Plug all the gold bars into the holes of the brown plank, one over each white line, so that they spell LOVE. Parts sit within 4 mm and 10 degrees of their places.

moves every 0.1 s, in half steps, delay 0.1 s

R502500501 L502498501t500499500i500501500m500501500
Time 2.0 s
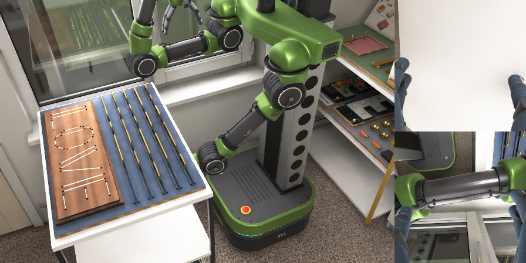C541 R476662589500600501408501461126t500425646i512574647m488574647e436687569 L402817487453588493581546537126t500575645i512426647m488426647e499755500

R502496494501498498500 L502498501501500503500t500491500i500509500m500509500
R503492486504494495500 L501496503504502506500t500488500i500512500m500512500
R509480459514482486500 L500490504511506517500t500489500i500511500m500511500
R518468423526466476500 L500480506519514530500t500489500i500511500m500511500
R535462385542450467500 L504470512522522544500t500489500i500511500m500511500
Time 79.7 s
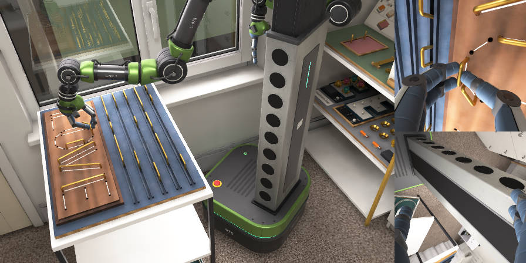C541 R565709608533571438572438467126t500425646i512574647m488574647e627652583 L384724520532594510413533463001t500509645i512491648m488490647e467672534

hold
hold
L502500500t500495498i500506498m500504498
L500498500t500501500i500501500m500501500
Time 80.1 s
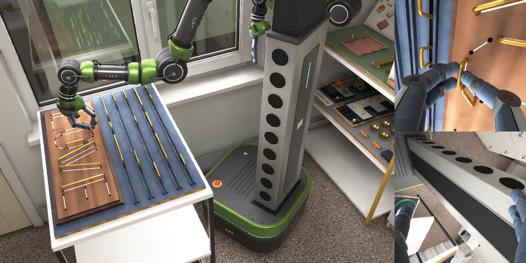C541 R565709608533571438572438467126t500425646i512574647m488574647e627652583 L384724520532594510413533463001t500509645i512491648m488490647e467672534

L498488500t500502500i500499500m500499500
L494480499t500503500i500497500m500497500
Lt500503500i500496500m500496500
L498486500t500504500i500494499m500495500
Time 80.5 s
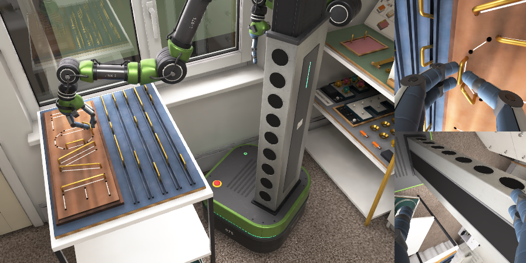C541 R565709608533571438572438467126t500425646i512574647m488574647e627652583 L383723520532594510413533463005t500511645i512489648m488488647e466672534

Li500496499m500498500
Li500498499
Lm500501500
Li500501500
L502498500499502508500t500495500i500505500m500505500
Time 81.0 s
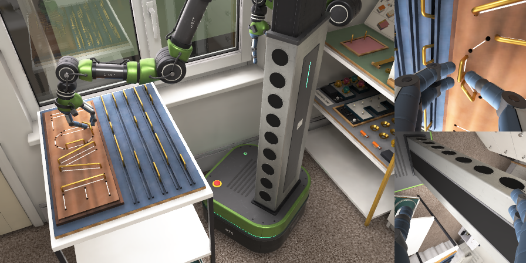C541 R565709608533571438572438467126t500425646i512574647m488574647e627652583 L383722520532594510413533463012t500515646i512485647m488486647e466671533

L506498503497506522500m500505500
L508496503495506528500t500495500i500506500m500505500
L510498503t500495500i500506500m500505500
L506502503499502512500t500495500i500506500m500505500
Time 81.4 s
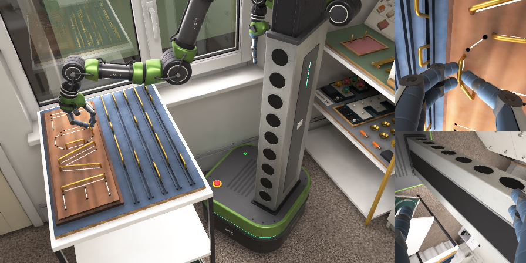C541 R565709608533571438572438467126t500425646i512574647m488574647e627652583 L383722520522597508409523465003t500510646i512490647m488490647e471673534

L504514500t500499500i500501500m500501500
L504524500t500492496i500506497m500506497
L506532501t500494497i500505498m500505498
L506532501t500495498
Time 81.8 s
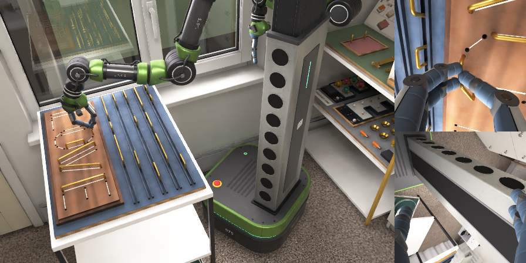C541 R565709608533571438572438467126t500425646i512574647m488574647e627652583 L384723520519598507408520466000t500506645i512494646m488494646e474675535

L506524501
hold
hold
hold
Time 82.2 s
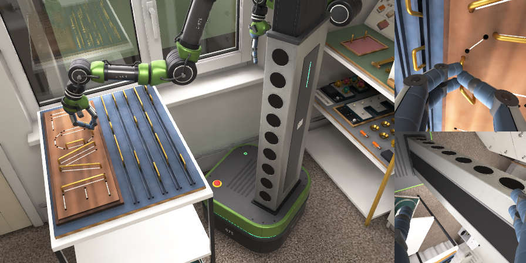C541 R566709608533571438572438467126t500425646i512574647m488574647e627652583 L384725521518598507408520466000t500505644i512494646m488494646e474675535

L504508500t500498499i500503499m500503499
L504498500t500499500i500501500m500501500
L506488501t500501500i500499500m500499500
L508476501t500502500i500498500m500498500
L523468507500500498500t500504500i500496500m500496500
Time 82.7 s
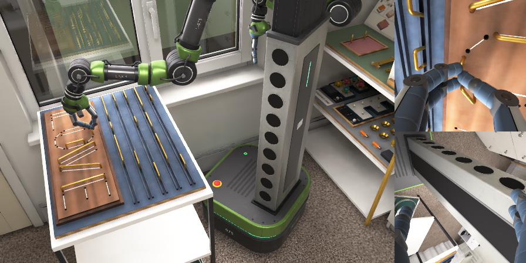C541 R565709608533571438572438467126t500425646i512574647m488574647e627652583 L384724521519598507408520466000t500505644i512494646m488494646e475675535

L545462514500500496500t500509500i500491500m500491500
L581472526501500494500t500512501i500488500m500489500
L613484534503500492500t500510501
L640500544503500490500t500507501
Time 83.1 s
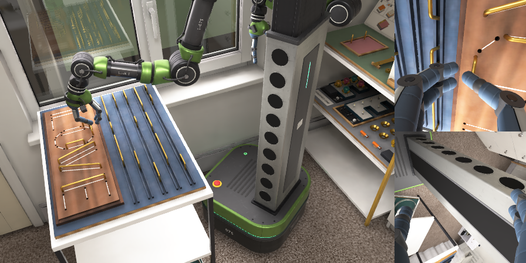C541 R565709608533571438572438467126t500425646i512574647m488574647e627652583 L390719522520598508409522466009t500513644i512487646m488487646e479676536

L652508545503500488500
L644516544503500488500
L624520538503500490500
L587522527503500492500
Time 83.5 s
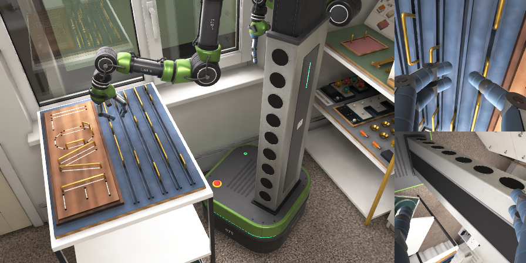C541 R565709608533571438572438467126t500425646i512574647m488574647e627652583 L413720529525596509410527466021t500520645i512481646m488482646e498680539

L554518517503500494500
L525512509
hold
hold
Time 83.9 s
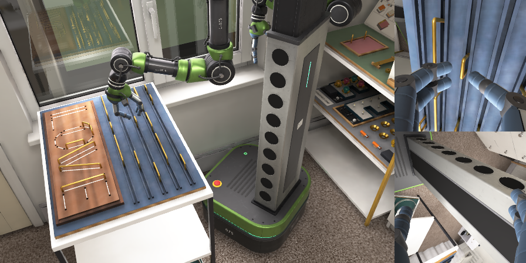C541 R565709608533571438572438467126t500425646i512574647m488574647e627652583 L424723533528595510411530466021t500520645i512481646m488482646e509680539

L502500500
hold
hold
L502512500t500495500i500504500m500504500
L502524500
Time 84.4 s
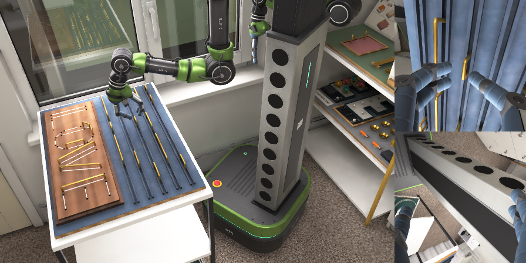C541 R565709608533571438572438467126t500425646i512574647m488574647e627652583 L425723533529595511411531466021t500520645i512481646m488482646e509680539

L502528500t500495500i500504500
L500522500t500495500i500504500m500504500
L500514500t500495500i500504500m500504500
Lt500495500i500504500
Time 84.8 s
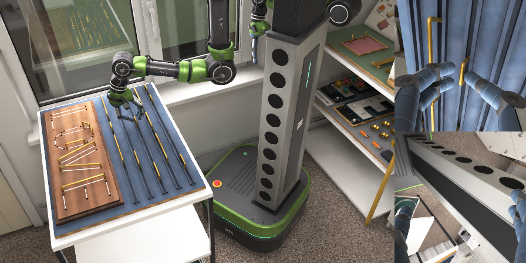C541 R565709608533571438572438467126t500425646i512574647m488574647e627652583 L425727533529595511411531466010t500513645i512486646m488486646e510680540

Lt500495500i500504500m500504500
Lt500495500i500504500m500504500
Lt500499500i500505500m500504500
L502496500t500497498i500502499m500501499
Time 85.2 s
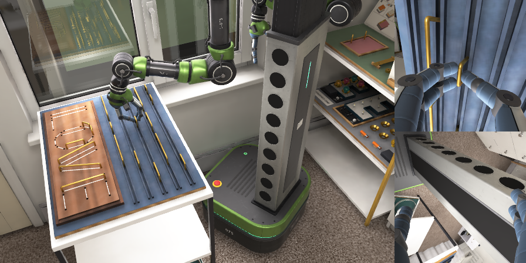C541 R565709608533571438572438467126t500425646i512574647m488574647e627652583 L425728533529595511411531466003t500509646i512489647m488489647e510680540

L502486500t500493497i500504498m500504498
L500472500t500489495i500506497m500506497
L500452500t500489495i500507497m500507497
L496438498i500508497m500508497
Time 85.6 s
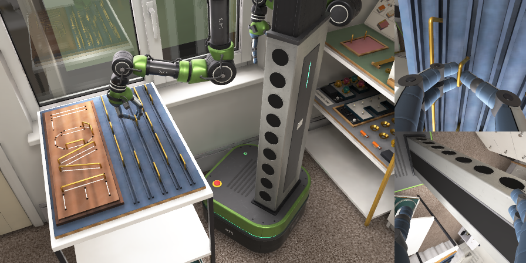C541 R565709608533571438572438467126t500425646i512574647m488574647e627652583 L425725533529595511411531466001t500508645i512489646m488489646e510680540

L481436492500494500500
L458446481500486500500
L422466462500474500500
L390482444500462498500
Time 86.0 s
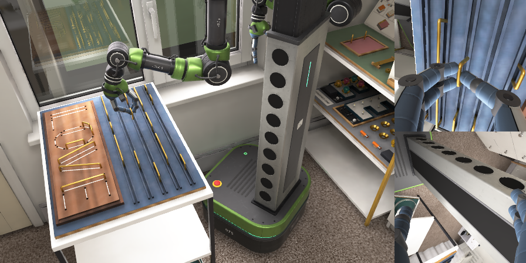C541 R565709608533571438572438467126t500425646i512574647m488574647e627652583 L421716531528595512412530463001t500508645i512489646m488489646e505680539

L364494431500454500500
L348498423500448500500
L341498420500446502500
L339496417500444502500
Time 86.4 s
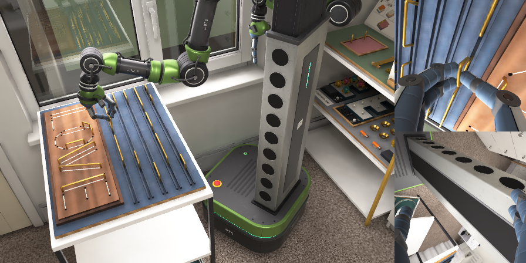C541 R565709608533571438572438467126t500425646i512574647m488574647e627652583 L403715522526595518423531445001t500508645i512489646m488489646e484678536

L341496418498444502500
L345496420498446502500
L360496428498450502500
L381496439498458502500
